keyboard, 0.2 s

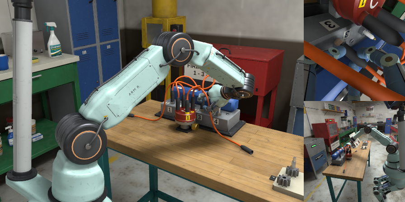R 218 473 1208, -44 53 73, -25 -85 46, 21, tips 0 -24 147, 13 6 147, -15 7 148. Base. Camera 1392, -1 36 93, 100 2 0

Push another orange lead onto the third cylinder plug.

> r1 s1 x14 index 11 3 5 middle -13 4 6
